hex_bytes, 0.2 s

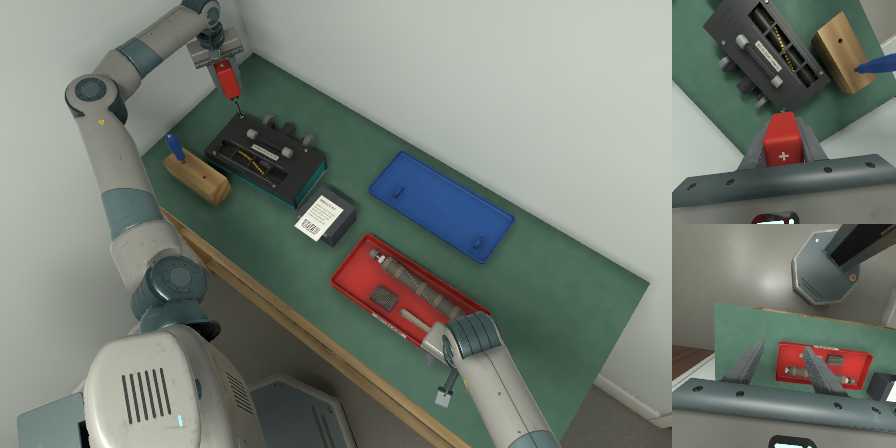R 148 1035 186, 0 100 0, -79 0 62, 72. L -368 1093 972, 1 100 0, -91 1 -40, 42. Base. Camera 1297, -6 89 44, 100 7 0

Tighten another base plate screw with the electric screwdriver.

8008008008008008006F380180080F800800800C0F800800800
